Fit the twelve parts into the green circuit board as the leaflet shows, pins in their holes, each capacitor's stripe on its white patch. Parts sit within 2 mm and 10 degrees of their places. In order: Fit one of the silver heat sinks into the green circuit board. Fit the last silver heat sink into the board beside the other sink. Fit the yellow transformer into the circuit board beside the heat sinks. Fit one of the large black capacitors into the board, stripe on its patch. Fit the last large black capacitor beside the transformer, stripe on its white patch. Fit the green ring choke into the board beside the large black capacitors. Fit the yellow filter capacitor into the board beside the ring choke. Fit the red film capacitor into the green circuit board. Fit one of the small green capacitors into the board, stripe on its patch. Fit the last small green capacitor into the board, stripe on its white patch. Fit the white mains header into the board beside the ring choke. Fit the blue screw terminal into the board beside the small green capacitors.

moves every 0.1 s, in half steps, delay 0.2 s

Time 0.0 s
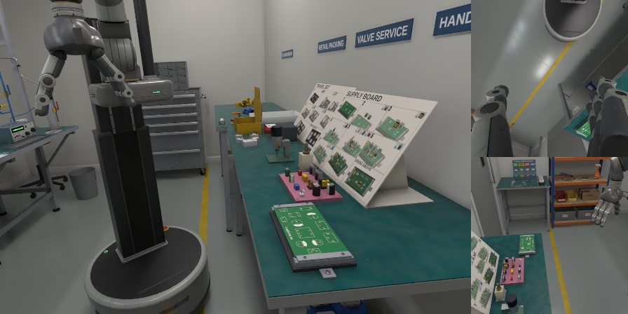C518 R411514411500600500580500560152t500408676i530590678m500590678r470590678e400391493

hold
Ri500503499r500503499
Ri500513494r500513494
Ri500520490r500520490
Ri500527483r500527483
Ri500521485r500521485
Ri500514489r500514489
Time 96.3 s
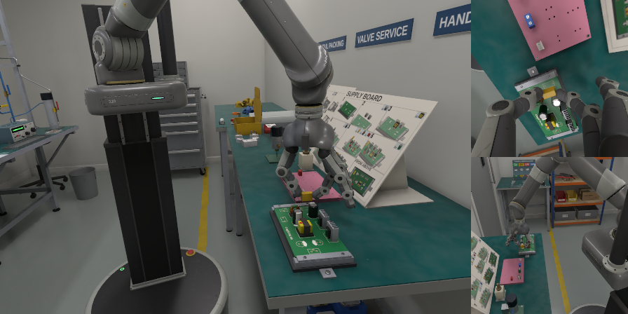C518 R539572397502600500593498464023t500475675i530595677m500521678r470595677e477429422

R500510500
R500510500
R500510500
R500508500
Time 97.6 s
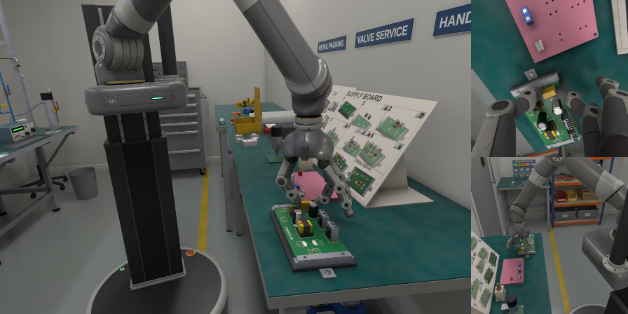C518 R539576397502600500594498465027t500474676i530595677m500524678r470595677e479431421

hold
Rt500499500i500512493m500502500r500512493
Rt500499500i500519490r500517491
Ri500520488m500502500r500517490
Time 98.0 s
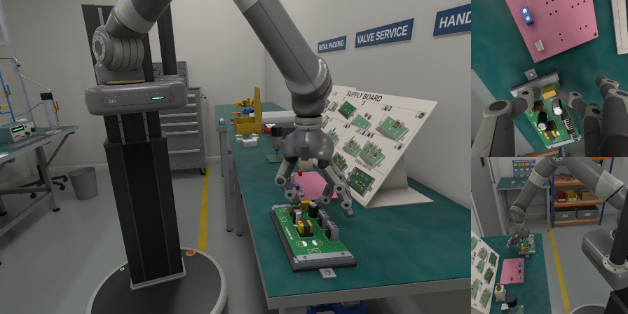C518 R539576397502600500594498465032t500471676i530597675m500526678r470597675e479431421

Ri500516489r500515489
R498492499i500506495r500511491
R498482499i500506495r500513489
R499476502i500506495
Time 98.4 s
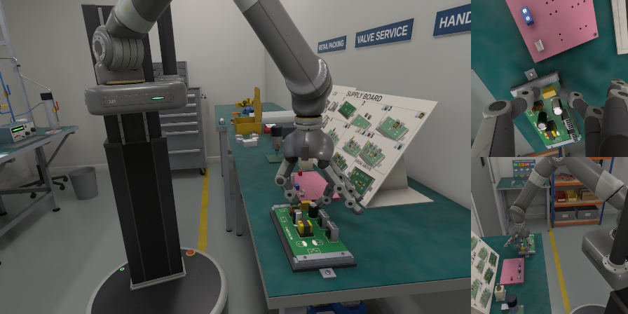C518 R539576397502600500594498465034t500470676i530618663m500528678r470615666e478431421

R500474504i500506495r500505496
R503476519500510500500r500505496
R505482539500522500500
R511486570500538500500r500502498
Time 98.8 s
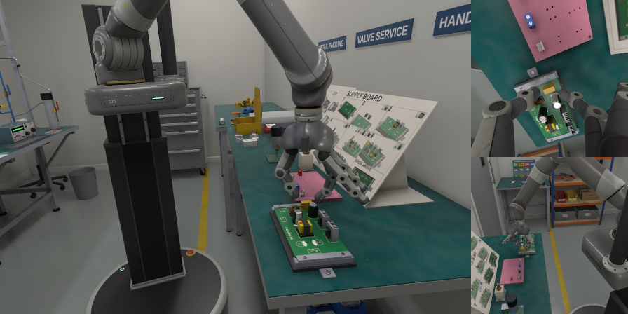C518 R539571398502600499593498464034t500470676i530624658m500528678r470622659e477428422

R518488595499552502500
R520494611499560502500r500502498
R521498620500564500500
R521502620500564500500r500503497
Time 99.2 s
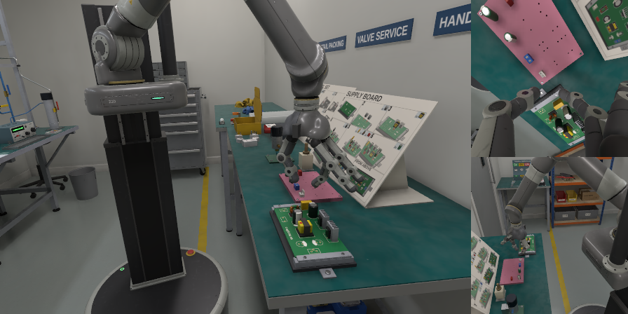C518 R543568419502600499572498431034t500470676i530624657m500528678r470623659e482422439

R521506618500564500500
R519512613500562500500
R518516606502558501500
R515516578502542501500
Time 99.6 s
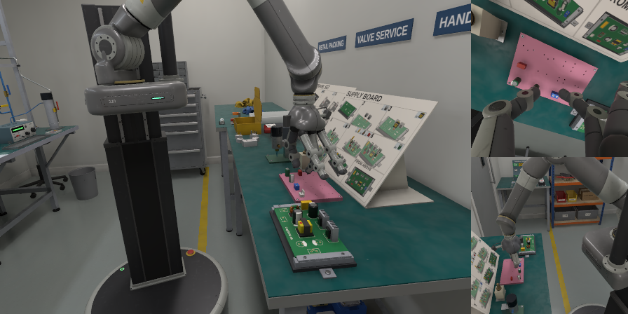C518 R547570445501600498531498405034t500470676i530624657m500528678r470622659e488422460

R507518549500526500500
R503514523500514500500
R501510507
hold
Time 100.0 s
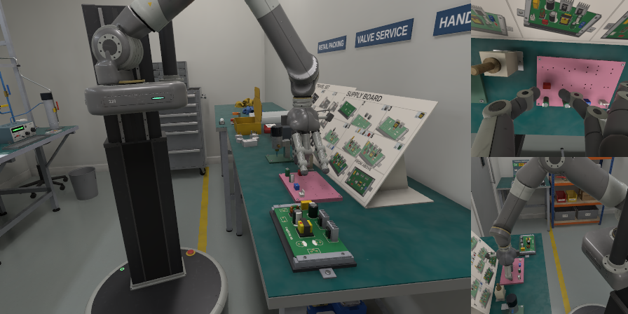C518 R549573457500600498507498400035t500470676i530624657m500528678r470622659e491425470

hold
hold
hold
R499510502t500501500m500497499r500502498
R498518504t500505498i500499501m500491497r500501499
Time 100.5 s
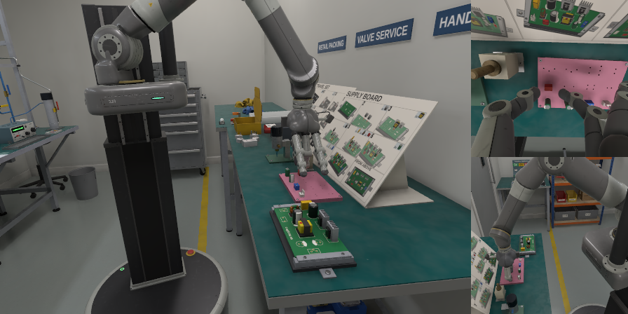C518 R549574457500600498507498400035t500470676i530624657m500528678r470622659e491426470

R498522504t500501500i500500499m500497499r500503498
R499518502501502498500t500506499i500498501m500492498r500501499
R500514500t500501501i500501499m500502502r500503497
R500508500t500503500i500503497m500496500r500500499
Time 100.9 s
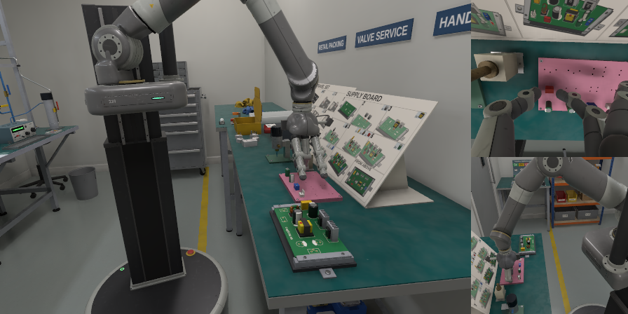C518 R549577458500600498507498400027t500472675i530623658m500522677r470622660e493428470

R500504500t500499501i500503497m500504502r500502498
Ri500505496m500503501
hold
Ri500505496
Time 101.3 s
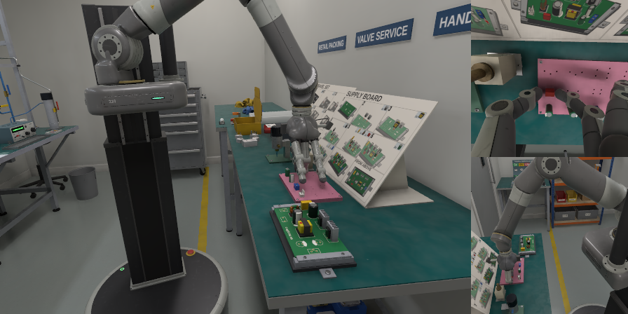C518 R549579458500600499506499400023t500475675i530619662m500521677r470623658e493429469

Rt500504500i500504496m500495500
Rt500505500
Rt500505500m500494500
Rt500505500i500501499m500494500
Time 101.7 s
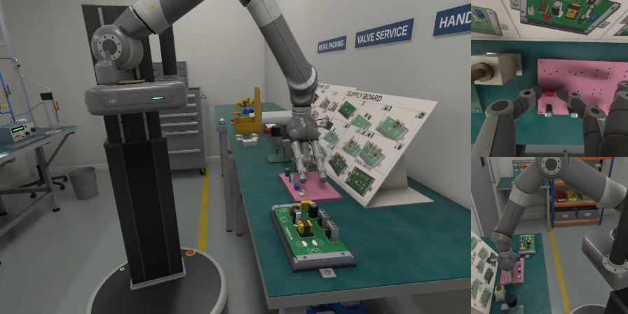C518 R549579458500600499506499400023t500475676i530624658m500522678r470625656e493429469

Rt500505500m500494500
Rt500501500m500498499
Rt500506497i500497503m500490495r500496503
Rt500511495i500493506m500481491r500493506
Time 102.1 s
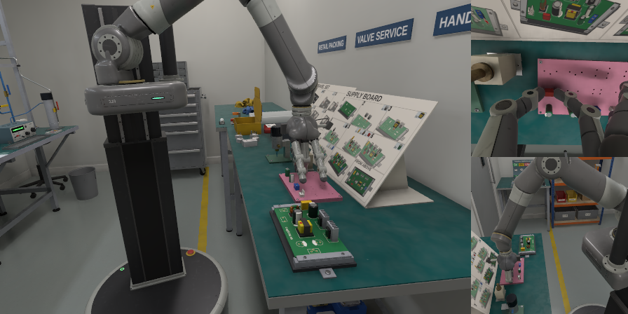C518 R549579458500600499506499400015t500479676i530625657m500517679r470625656e493429469

R500498500t500515493i500493506m500477489r500493506
R500492500t500514494i500492506r500492506
R500486500i500492506m500477490r500492506
R498482499i500492506r500492505
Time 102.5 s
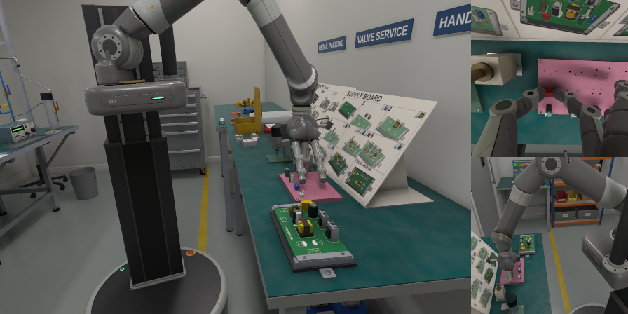C518 R549579458500600499506499400012t500481675i530618663m500516678r470617663e493429469

R497480497i500492505r500492505
R493476486i500492505r500492505
R489472469i500492505r500492505
R479470441i500492505r500492505
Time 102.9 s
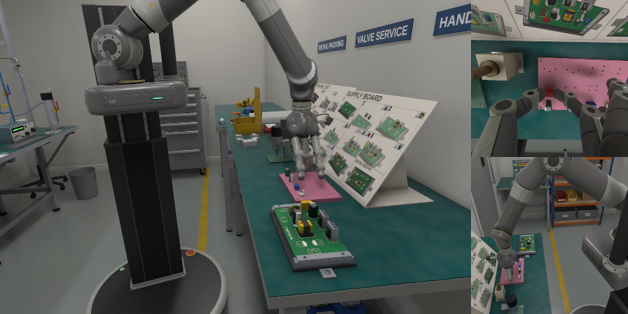C518 R549574456500600499506499400012t500481675i530607670m500516678r470607669e491425469

R471470420497498501500i500492504r500492504
R466474407i500495502r500492504
R465478404
R464482400i500497501
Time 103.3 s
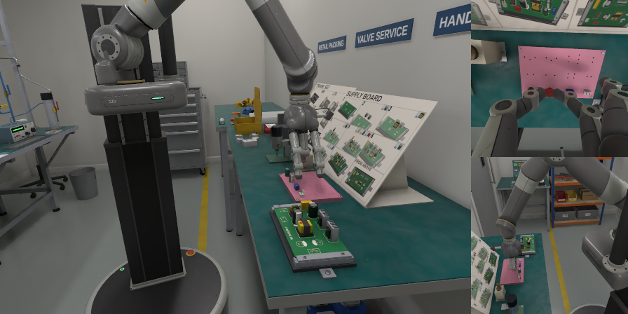C518 R543568440500600498507497400012t500481675i530598675m500516678r470598675e486420460

R463484399
R462488401497500501500
R464490402
R464494402
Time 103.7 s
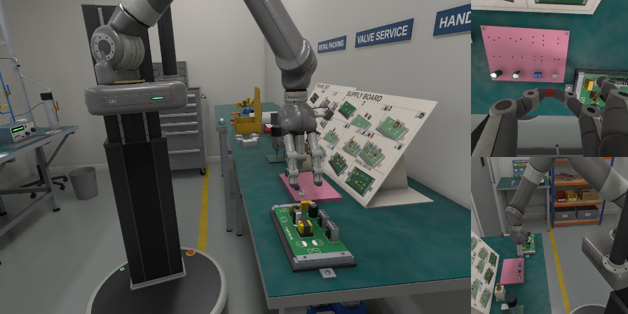C518 R535564418500600497507497400012t500481675i530595676m500516678r470595676e481417448

R464498402
R466504407498500499500
R469510415
R477516436
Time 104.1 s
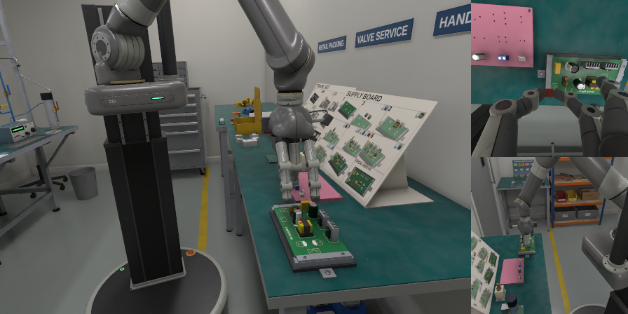C518 R527564396500600496507496400012t500481675i530595676m500516678r470595676e477418436

R486518457
R493514480
R497510497
hold
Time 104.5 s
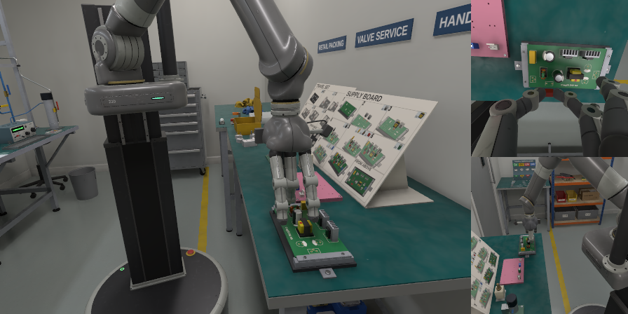C518 R523568386500600496507496400012t500481675i530595676m500516678r470595676e476421429

R500500500
hold
hold
R499516502
R499532502
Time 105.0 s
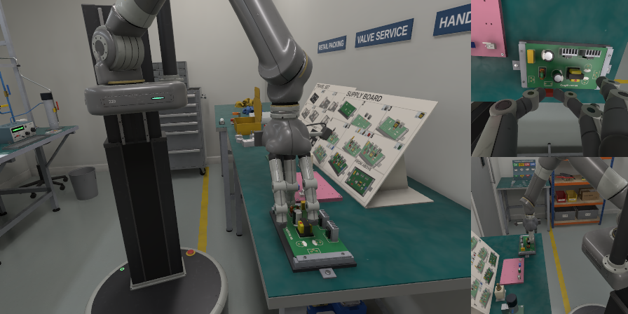C518 R523568386500600496507496400012t500481675i530595676m500516678r470595676e476422429

R500532500
R500524500
R498516499
R498512499
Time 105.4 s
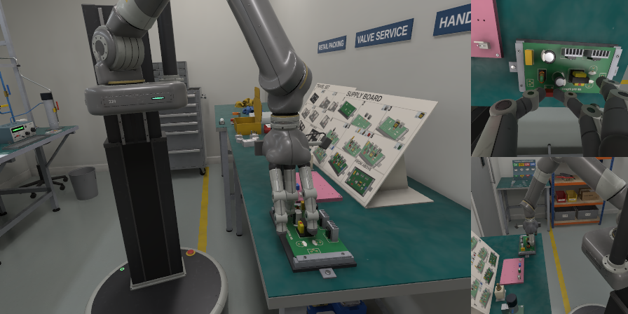C518 R523574386500600496507496400012t500481675i530595676m500516678r470595676e479426428

R500508500
R500506500
R500504500
hold
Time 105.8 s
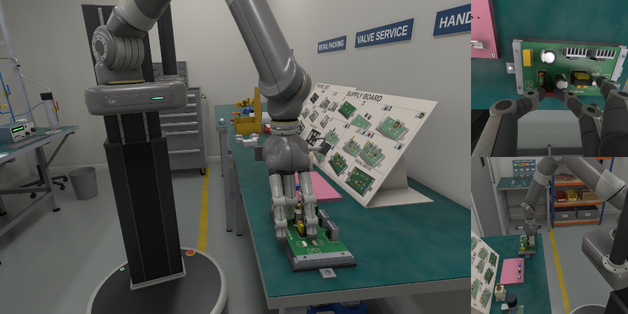C518 R523577386500600496507496400012t500481675i530595676m500516678r470595676e480427427

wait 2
Rt500507498m500488496
Rt500501500m500499500
Rt500498500m500501500
Rt500497500m500502500
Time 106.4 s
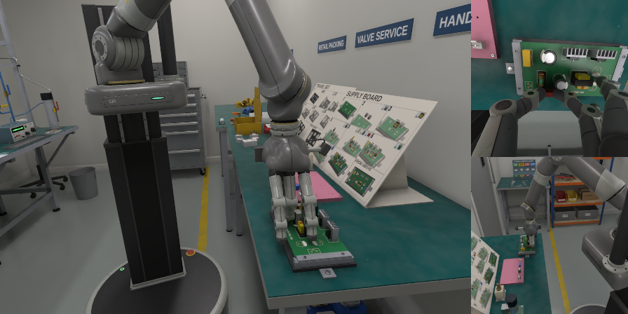C518 R523577386500600496507496400013t500480675i530595676m500517678r470595676e480427427

Rt500497499m500502499
Rm500502499
Rt500499500i500504498m500503500r500504498
Ri500515492r500516491
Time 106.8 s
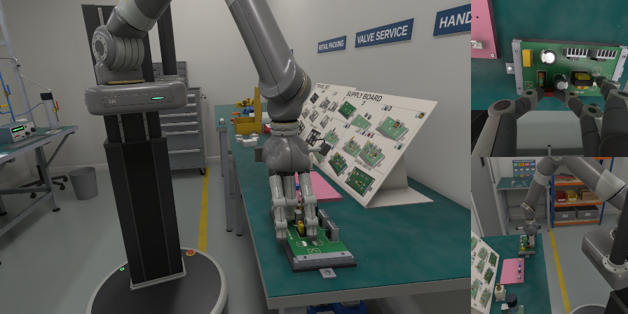C518 R523577386500600496507496400018t500477675i530595676m500519678r470595676e480427427

R500492500t500499501i500520488r500520489
R500480500t500499501i500519488m500501500r500520488
R498468499i500515489m500501500r500514489
R498460499r500508493
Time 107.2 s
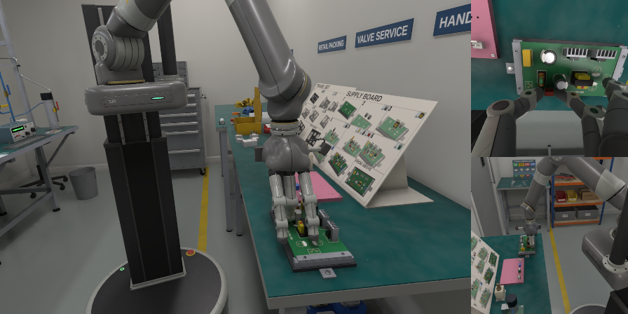C518 R523576386500600496507496400022t500476675i530611667m500521678r470612667e479426428

R501464509500508500500i500506495
R505476524500518500500
R511486546500534500500
R517490568500554500500
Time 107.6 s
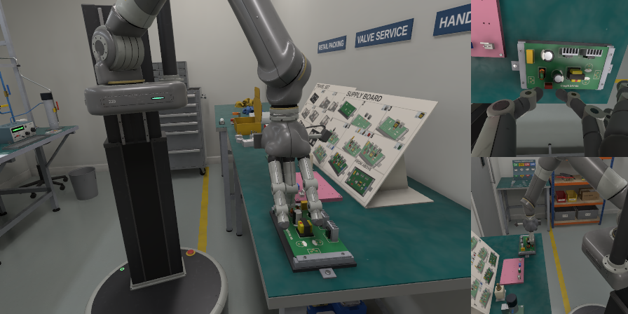C518 R523568387501600496503496400023t500476676i530623658m500522678r470619662e477421432

R520492587499570502500r500505496
R521494594499576502500
R522496596500578500500r500505496
R522500596500580500500r500504496
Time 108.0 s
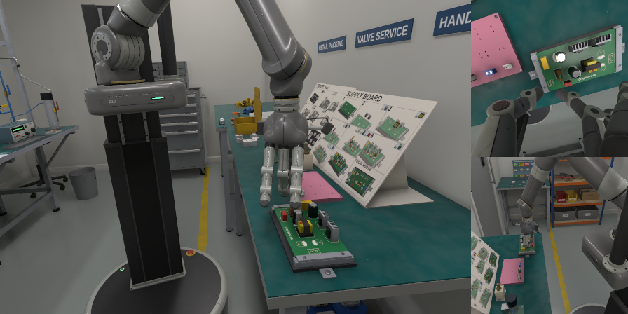C518 R527566404498600496459495409023t500476676i530624657m500522678r470620661e483419448

R521502598500580500500e517506581
R521504598499580502500
R520506596502580501500
R522508596502578501500
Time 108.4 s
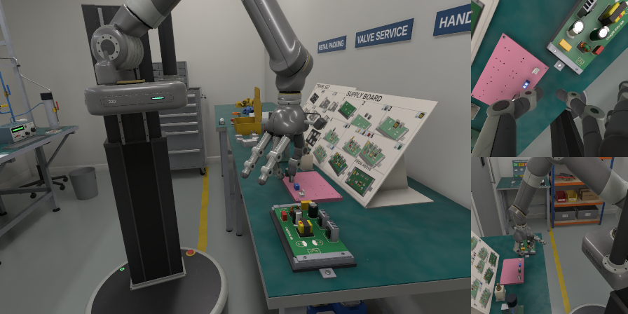C518 R532566425496600497414495450023t500476676i530624657m500522678r470624657e487420468

R521512594500576500500
R520514591500572500500
R514514575500560500500
R511514550500542500500
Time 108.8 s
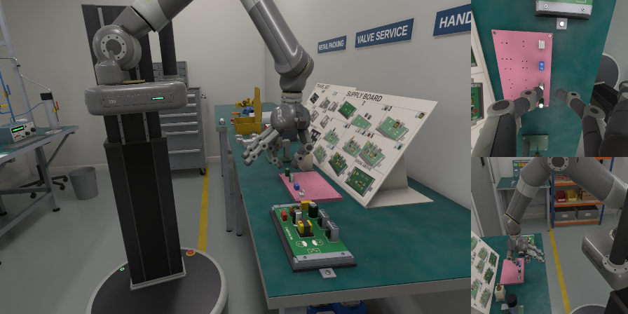C518 R536568447495600500400495508023t500476676i530624657m500522678r470625657e488424486

R505514528502524501500
R502512510502510501500
R500508500
hold
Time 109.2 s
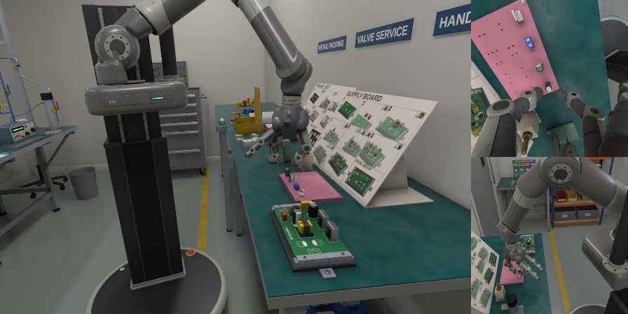C518 R538571457495600502407495536023t500476676i530624657m500522678r470625657e489427492

hold
hold
R500510500t500502499m500497499r500499501
R500520500500498500500t500505499i500496504m500492498r500495504
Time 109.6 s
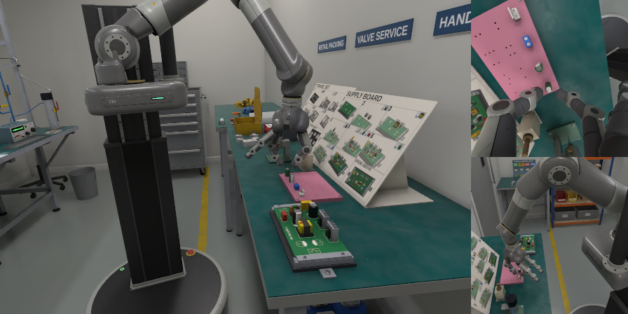C518 R538572457495600502407494536023t500476676i530624657m500522678r470625657e490428492

R500522500t500502499i500501500m500498499r500500501
R500520500t500504499i500497502m500495499r500497502
R500516500t500499501i500502498m500503502r500502498
R500510500i500503497m500503501r500502498
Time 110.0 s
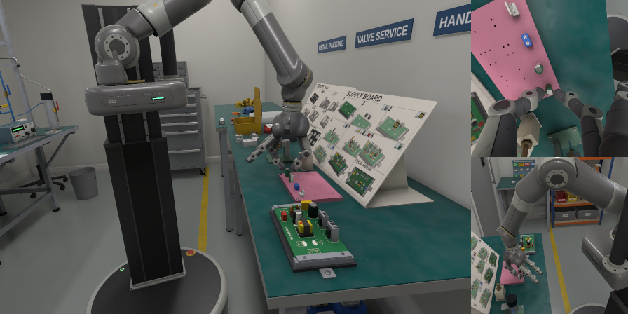C518 R539576457495600502406494535016t500478675i530623658m500518677r470623658e491430492

Rt500498501i500505496r500503498
Ri500505496m500502500
Ri500503497
hold
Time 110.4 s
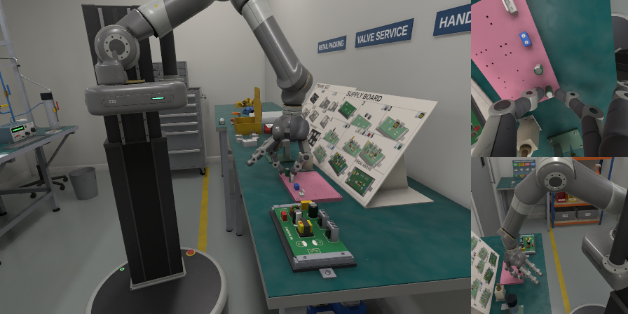C518 R539578457495600502406494535020t500478676i530624658m500520678r470625656e492432491

Rt500504500m500496500
Rt500505500i500502498
Rt500505500m500496500
Rt500505500m500495500
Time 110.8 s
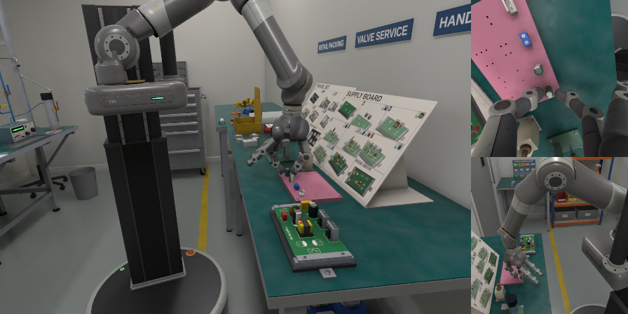C518 R539578457495600502406494535015t500480676i530622660m500518678r470625657e492432491

Rt500503499m500495499r500499501
Rt500508496i500499500m500487494r500496504
Rt500513494i500496504m500479490r500493506
Rt500514494i500493506m500478490r500491507
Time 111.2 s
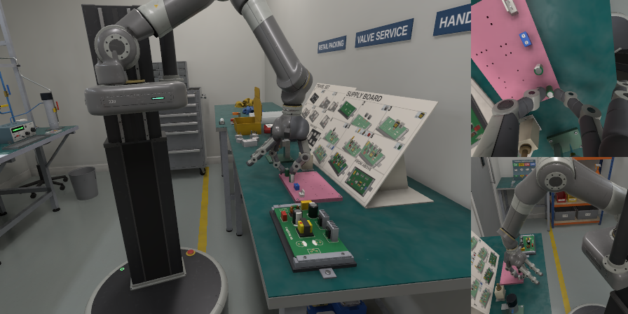C518 R539578457495600502406494535011t500482676i530621661m500517678r470624658e492431491

Rt500515494i500493505m500478490r500490507
R498494499i500493505r500494505
R498486499i500494504r500498501
R500480500i500493504
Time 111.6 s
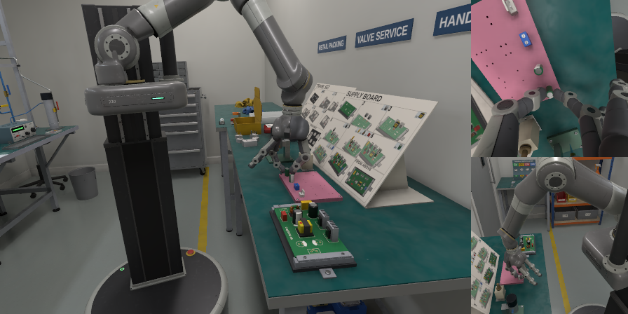C518 R539577457495600502406494535010t500483675i530612667m500516677r470608670e492431491

R501476498t500514494i500494504r500499501
R498466484500492500500i500494504r500495503
R498456464500482500500i500495503
R498450434500470500500i500498501r500497501
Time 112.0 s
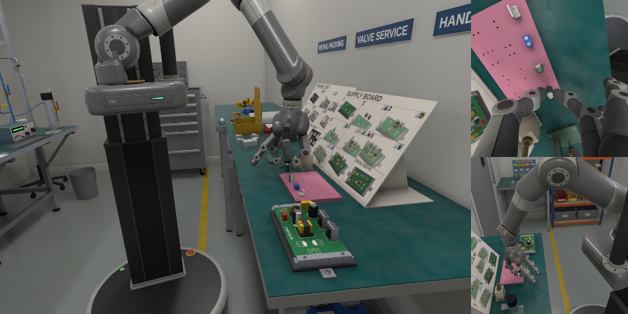C518 R538572455495600502406495532010t500483675i530605672m500516677r470607671e490427491

R497452410500458500500r500497501
R499458395500450500500i500499500r500496502
R499466391500446500500r500494503
R495476389499446502500
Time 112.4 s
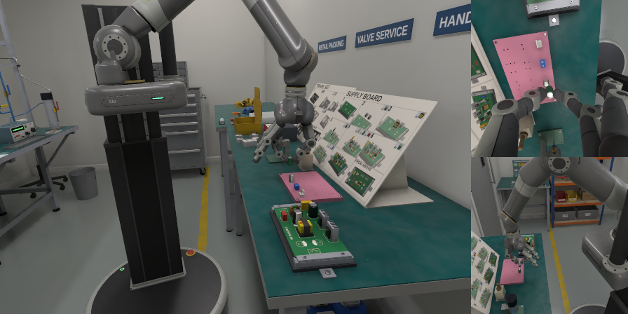C518 R538561437495600500400495502010t500483675i530602673m500516677r470602673e487421479

R496480387499448502500i500497501
R497486390500448500500i500496502r500497501
R497492390500446500500
R496496387500446500500i500496501r500498501
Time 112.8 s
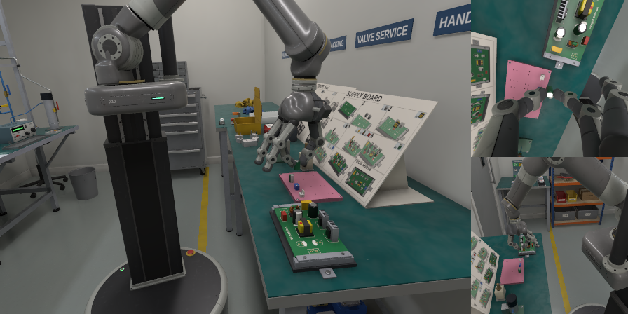C518 R538557412494600498408494462010t500483675i530598675m500516677r470597676e487421461

R496502387498446499500
R495508389498446499500
R496514392500448500500
R497524394500450500500
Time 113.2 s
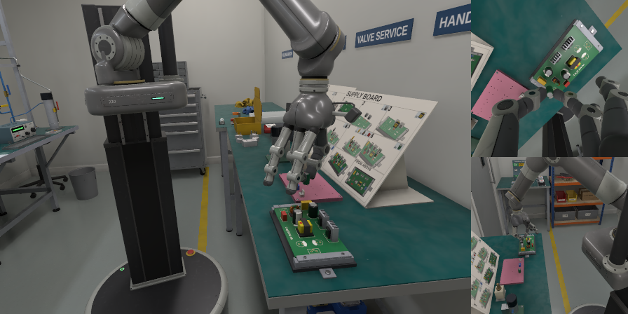C518 R537557387495600496432494427010t500483675i530594676m500516677r470595676e486425444

R498532403499454497500
R498538429499466497500
R497540455498478499500
R500530480498488499500
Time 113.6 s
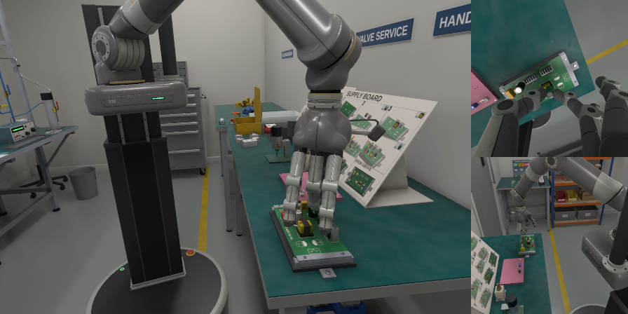C518 R536564366497600495460494409010t500483675i530594676m500516677r470595676e485434427

R502516494
R500504500
hold
hold
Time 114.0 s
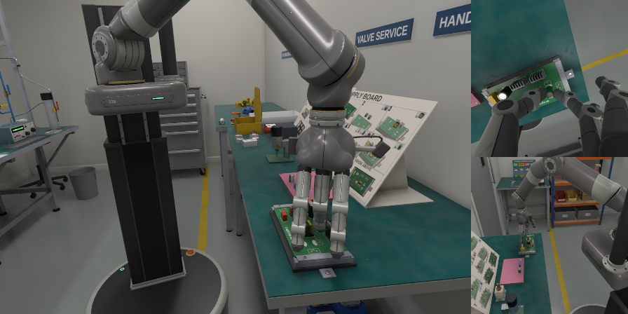C518 R536568363498600494465494407010t500483675i530594676m500516677r470595676e485438425

R499512502500508500500
R499524502503516499500
R499524502
R500516500500504500500
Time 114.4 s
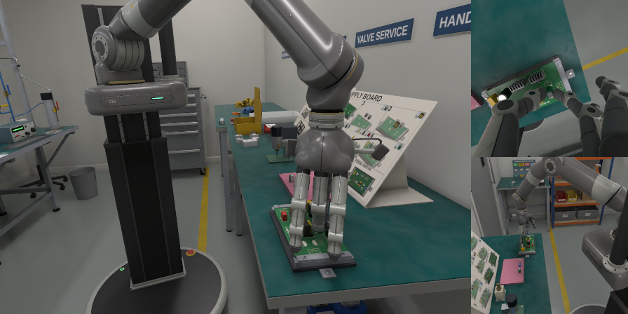C518 R536571364498600495459494409010t500483675i530594676m500516677r470595676e486440424

R500510500
R500510500
R500510500
R500508500
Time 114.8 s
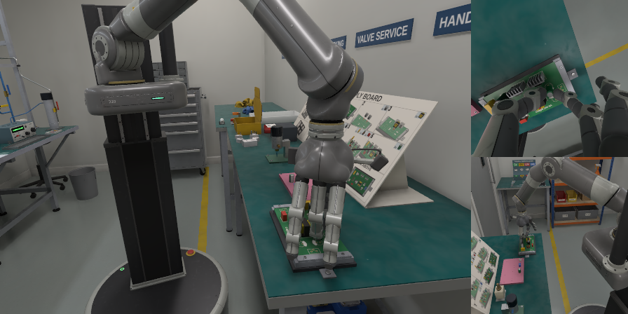C518 R536574364497600495457494410010t500483675i530594676m500516677r470595676e487442424

R500504500
hold
hold
Rt500511496m500483493
